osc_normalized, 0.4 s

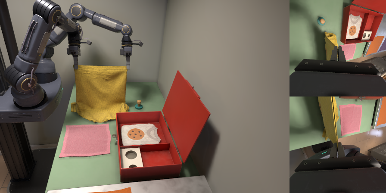R 285 25 305, 3 -42 -91, -2 -91 42, 3. L 596 25 306, 3 -42 -91, -2 -91 42, 2. Base. Camera 463 -1174 815, 18 84 -51, 98 -16 7

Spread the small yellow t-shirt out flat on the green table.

[0.001, 0.265, -0.269, 0.027, -0.005, 0.000, 0.91, 0.001, 0.263, -0.271, 0.030, 0.007, 0.002, 0.95, 0.000, 0.000, 0.000]
